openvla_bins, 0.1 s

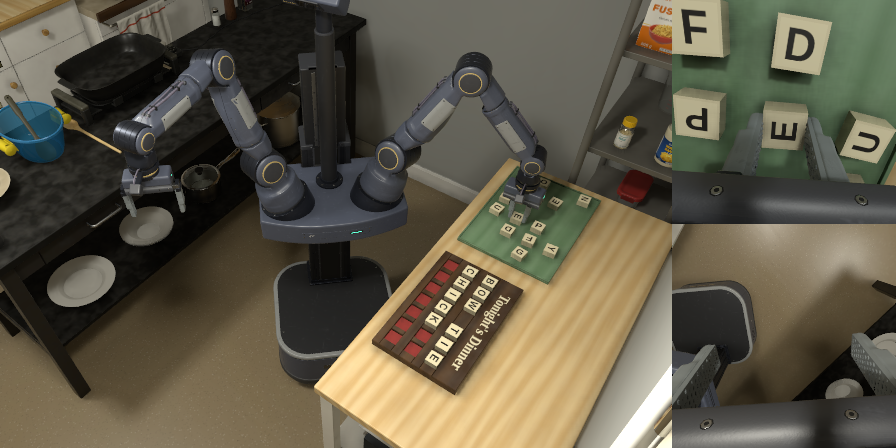R -446 -38 1491, 2 69 72, -99 10 -7, 110. L 559 -25 1826, 2 69 72, -84 -38 39, 33. Base. Camera 1338, -2 -69 -72

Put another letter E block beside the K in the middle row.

128 128 128 128 128 128 255 128 124 123 128 128 128 56 128 128 128
